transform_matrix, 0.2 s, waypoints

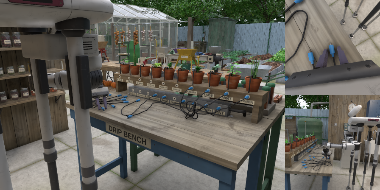R 517 272 16, -16 -46 -87, -95 32 0, 31. Base. Camera -272 -782 438, 71 65 -26, 67 -74 -1
matrix: -0.276 -0.948 -0.159 0.517 -0.826 0.318 -0.465 0.272 0.491 0.003 -0.871 0.016; gripper: 0.031
base: 0.000 0.000 0.000

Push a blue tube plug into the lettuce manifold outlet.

matrix: -0.276 -0.948 -0.158 0.517 -0.827 0.318 -0.464 0.272 0.491 0.003 -0.871 0.016; gripper: 0.000
